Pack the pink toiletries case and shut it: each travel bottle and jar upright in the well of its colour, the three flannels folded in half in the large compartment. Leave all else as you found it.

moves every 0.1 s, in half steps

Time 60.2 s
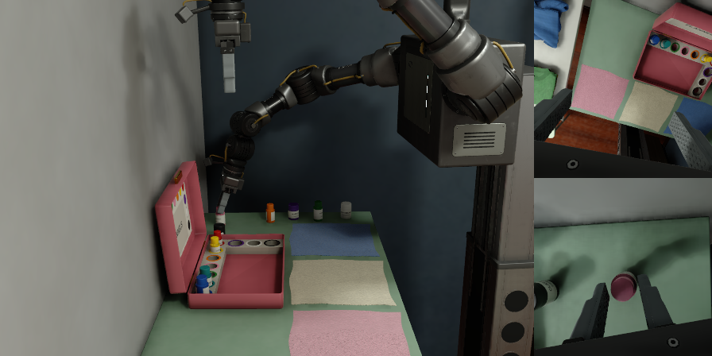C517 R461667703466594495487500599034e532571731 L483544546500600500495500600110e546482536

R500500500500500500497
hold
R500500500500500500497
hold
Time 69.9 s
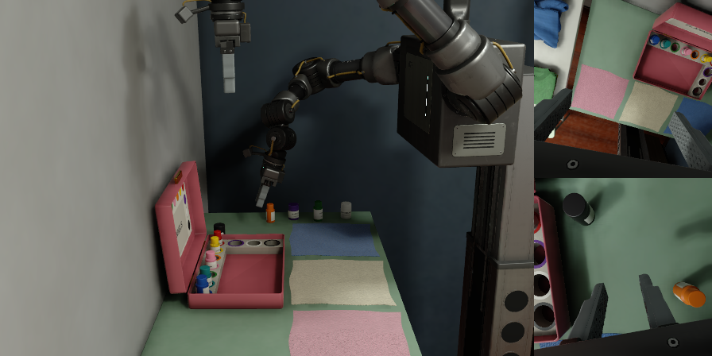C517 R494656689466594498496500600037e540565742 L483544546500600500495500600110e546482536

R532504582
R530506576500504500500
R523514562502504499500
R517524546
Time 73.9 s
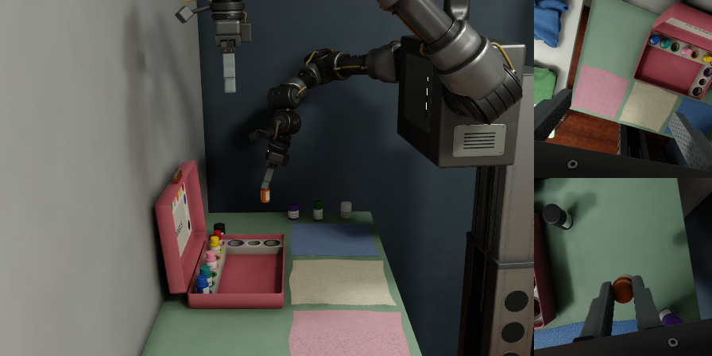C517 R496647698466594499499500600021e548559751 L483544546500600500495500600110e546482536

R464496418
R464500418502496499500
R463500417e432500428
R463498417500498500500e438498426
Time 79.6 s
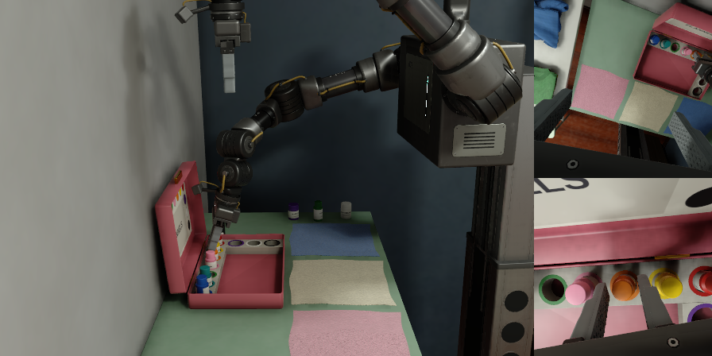C517 R460664626466594496489500599033e514573676 L483544546500600500495500600110e546482536

R513460508500502500500
R515462522500502500504e494470531
R512474543502504499500
R508484562501506497507
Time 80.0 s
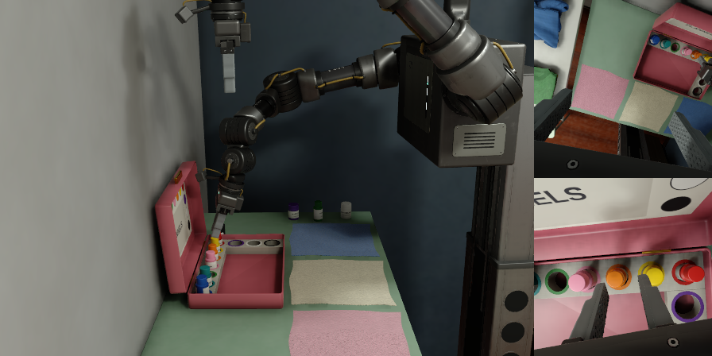C517 R463656631466594497491500600037e513568683 L483544546500600500495500600110e546482536

R504496574499506498500
R498500583499506498503
R497504589501508497500
R497504589501508497503e515492565
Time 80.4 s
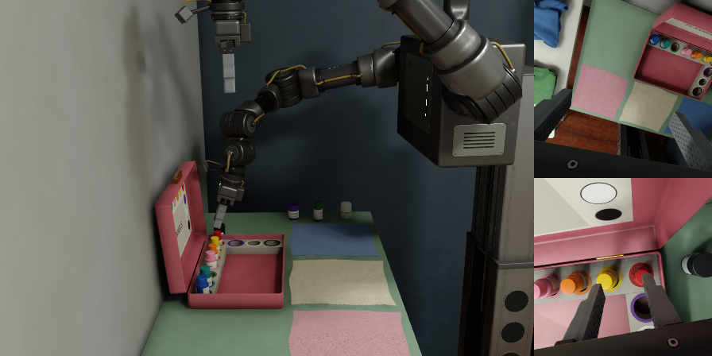C517 R463656648467594499497500600043e515567698 L483544546500600500495500600110e546482536

R498502586501506497500e517488564
R498502586501506497503e518492558
R498508579501508497500e519500550
R498514569500506500500e516502542
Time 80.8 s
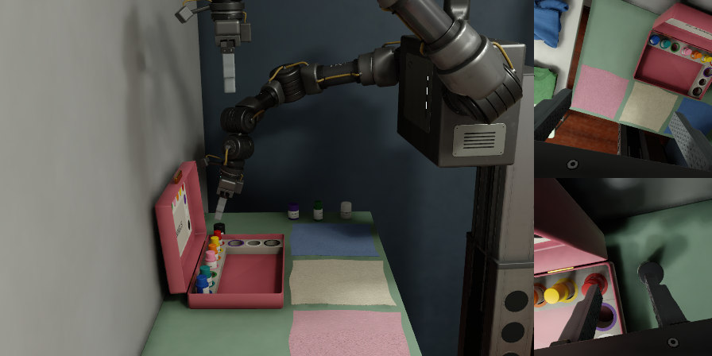C517 R462657666469595500502500600049e519566710 L483544546500600500495500600110e546482536

R499524549500504500500e514510527
R499532530
R499538513500502500500
R501540504
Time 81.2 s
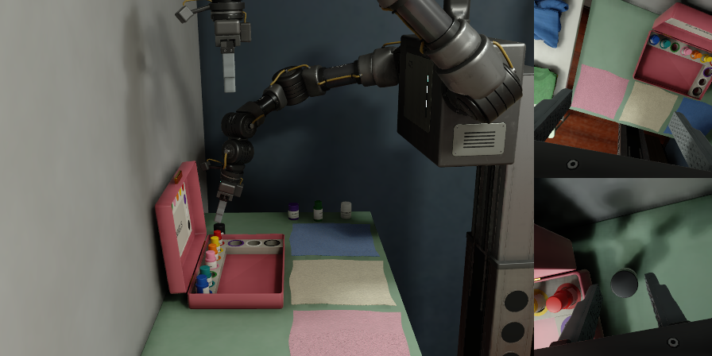C517 R462664674469595501504500600049e521570713 L483544546500600500495500600110e546482536

R500532500
R500526500
R501516502
R503510501
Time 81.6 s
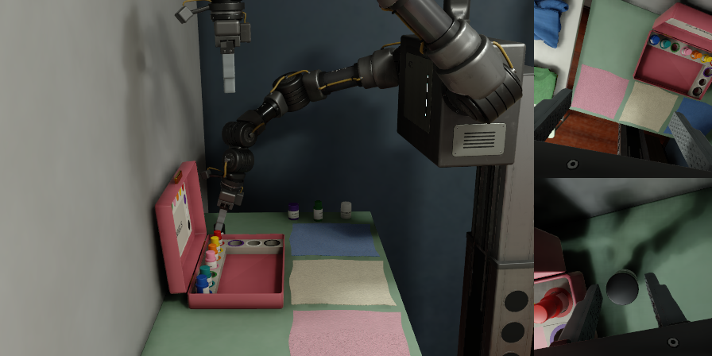C517 R462670674469595501504500600049e521573712 L483544546500600500495500600110e546482536

hold
hold
R499498498
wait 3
R500500500500500500497
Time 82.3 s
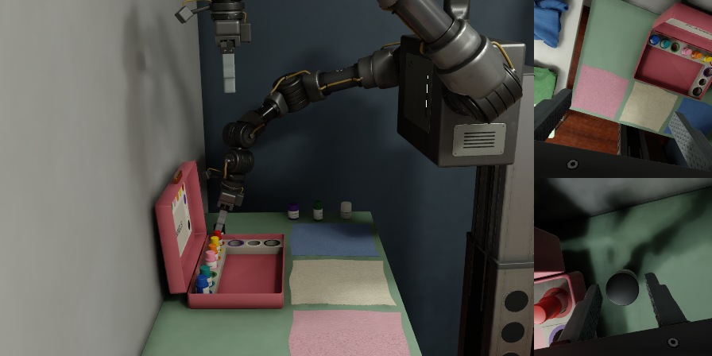C517 R462670674469595501504500600049e521574712 L483544546500600500495500600110e546482536

hold
hold
R500500500500500500497
hold
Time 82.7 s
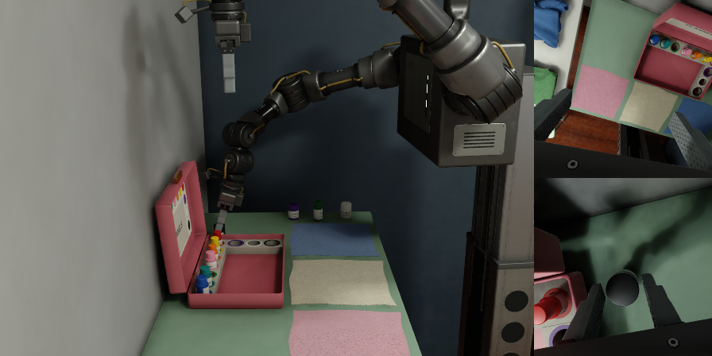C517 R462670674469595501504500600043e521574712 L483544546500600500495500600110e546482536

R502500499500500500497
hold
R500498500500500500497
hold
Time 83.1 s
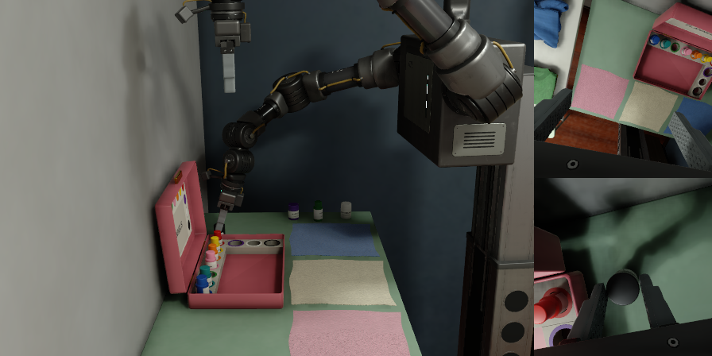C517 R462670674469595501504500600037e521574712 L483544546500600500495500600110e546482536

R500500500500500500497
hold
R501500502500500500497
hold
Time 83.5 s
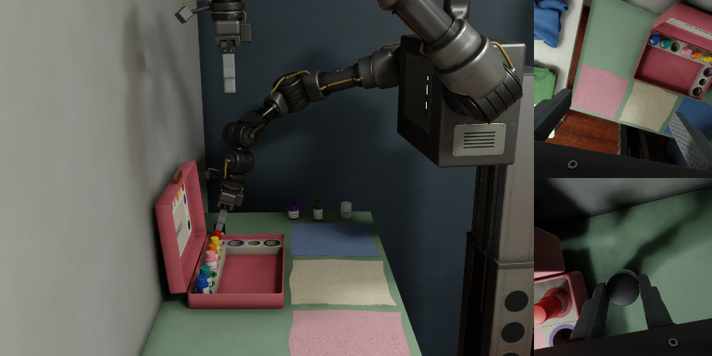C517 R462670674469595501504500600034e521574712 L483544546500600500495500600110e546482536

R500500500500500500497
R500500500500500500497
R500500500500500500497
R500500500500500500497
R500500500500500500497
hold
R500496500
R502488499
R502474499
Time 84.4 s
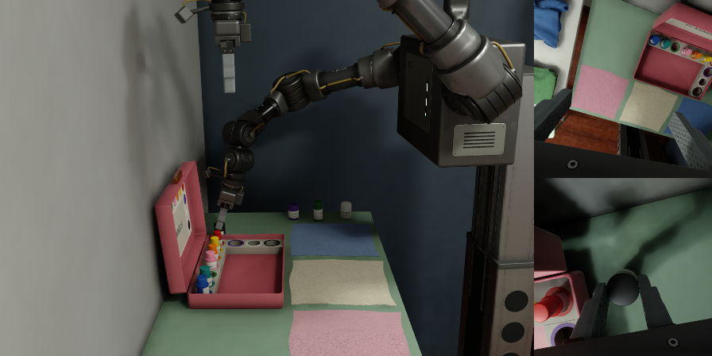C517 R462668674469595501504500600033e521573712 L483544546500600500495500600110e546482536

R503458501
R507446500e497464514
R514440495500498500500e497456517
R527446486500494500500e502464521
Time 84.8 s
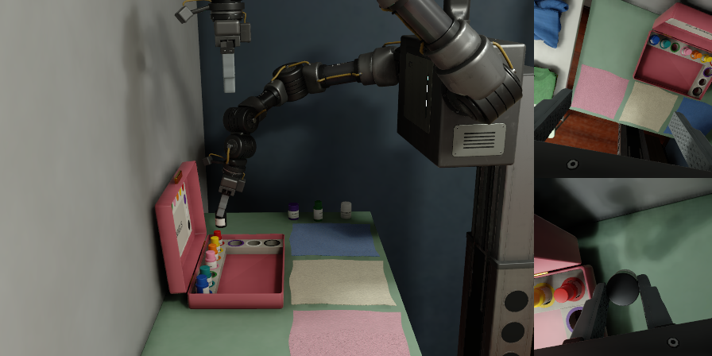C517 R464657673469595501503500600033e521566715 L483544546500600500495500600110e546482536

R543462478502488499500
R555478467500484500500
R568492458500480500500
R578500454499478498500
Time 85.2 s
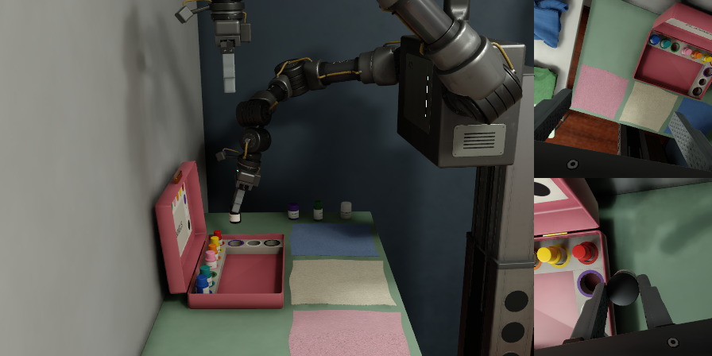C517 R477653666469595497490500599033e522564719 L483544546500600500495500600110e546482536

R581502452499478498500
R581502452500478500500e498502494
R577502453500478500500
R569506456500480500500
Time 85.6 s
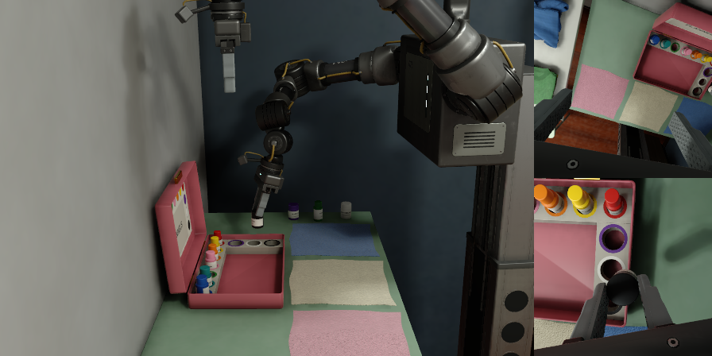C517 R494653656469595492474500597033e522564719 L483544546500600500495500600110e546482536

R561514461501484497500
R543520471501490497500
R525528480
R511530488500498500500
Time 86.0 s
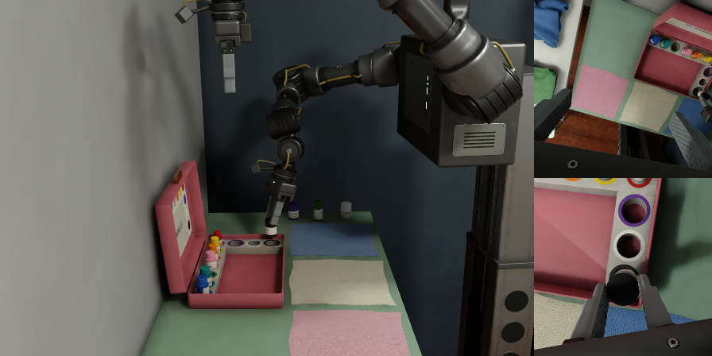C517 R502658650471595490468500595033e521569715 L483544546500600500495500600110e546482536

R504526495
R502520499
R500514500
R500508500
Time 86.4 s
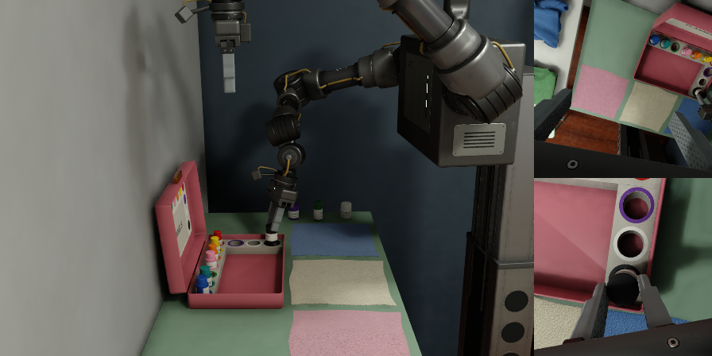C517 R502662650471595490468500595033e522572714 L483544546500600500495500600110e546482536

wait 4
R502500499
R502502499
R502506499
R500508500
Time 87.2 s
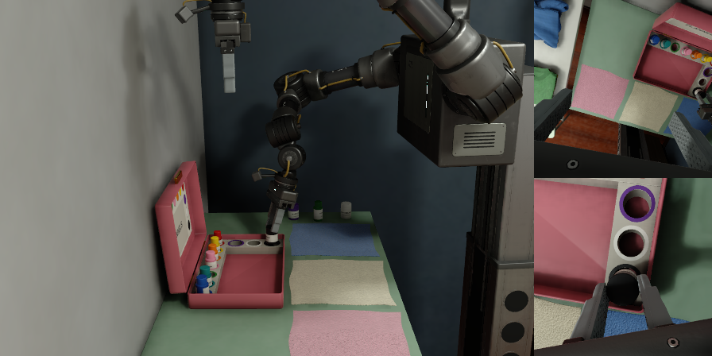C517 R502663650471595490468500595033e522573714 L483544546500600500495500600110e546482536

R500508500
R500510500
R500514500
R500518500
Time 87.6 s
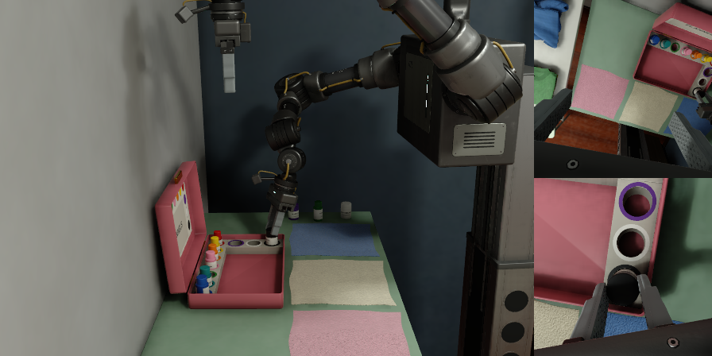C517 R502666650471595490468500595033e523575714 L483544546500600500495500600110e546482536

R500516500e501506497
R500512500e499502498
hold
hold
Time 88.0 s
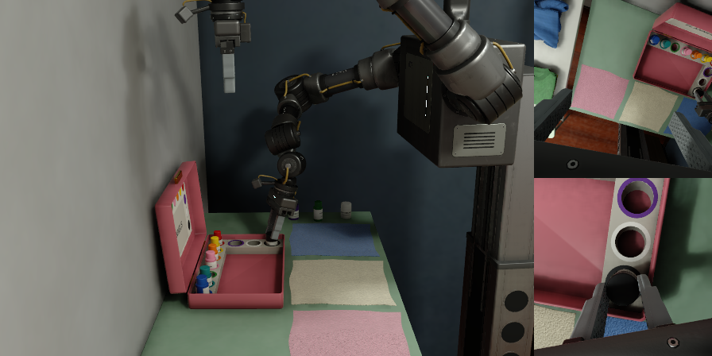C517 R502668650471595490468500595033e523576714 L483544546500600500495500600110e546482536

hold
R502500499500500500510
hold
hold
